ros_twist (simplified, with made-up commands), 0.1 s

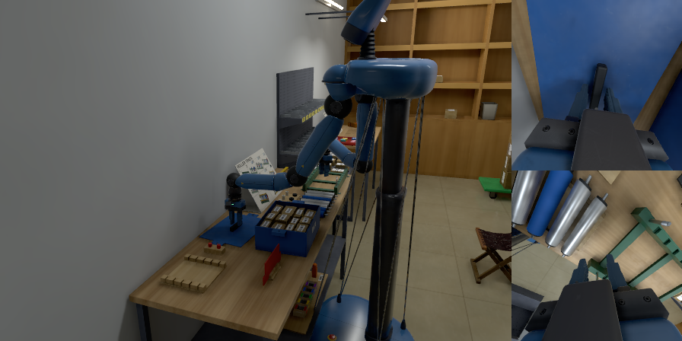R 343 -357 993, 1 -1 -100, 85 -52 1, 36. L 559 294 890, 0 0 -100, -100 -5 0, 32. Base. Camera -425 1724 1700, 49 -82 -30, -86 -51 -2

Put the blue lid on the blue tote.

right_twist: {linear: {x: 0.000, y: 0.000, z: 0.000}, angular: {x: 0.00, y: 0.00, z: 0.00}}
right_gripper: {position: 0.036}
left_twist: {linear: {x: -0.008, y: 0.003, z: -0.054}, angular: {x: 0.00, y: 0.00, z: 0.00}}
left_gripper: {position: 0.032}
cmd_vel: {linear: {x: 0.000, y: 0.000}, angular: {z: 0.00}}
